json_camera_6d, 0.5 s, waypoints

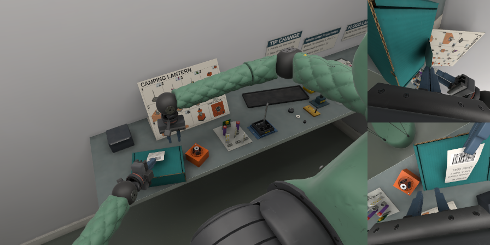R -41 75 1017, 11 71 70, -98 19 -4, 30. L -132 168 975, 36 -40 84, -14 -92 -38, 0. Base. Camera 1805, -10 -71 -70
{"right": {"position": [-0.041, 0.075, 1.017], "rotation": [0.158, 0.682, -0.714, -0.982, 0.186, -0.039], "gripper": 0.030}, "left": {"position": [-0.132, 0.168, 0.975], "rotation": [-0.921, -0.021, 0.389, -0.138, -0.916, -0.377], "gripper": 0.000}, "base": [0.000, 0.000, 0.000]}

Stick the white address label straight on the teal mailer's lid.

{"right": {"position": [-0.098, 0.109, 1.031], "rotation": [0.123, 0.691, -0.712, -0.987, 0.158, -0.017], "gripper": 0.030}, "left": {"position": [-0.127, 0.200, 0.989], "rotation": [-0.922, -0.020, 0.387, -0.138, -0.916, -0.376], "gripper": 0.000}, "base": [0.000, 0.000, 0.000]}
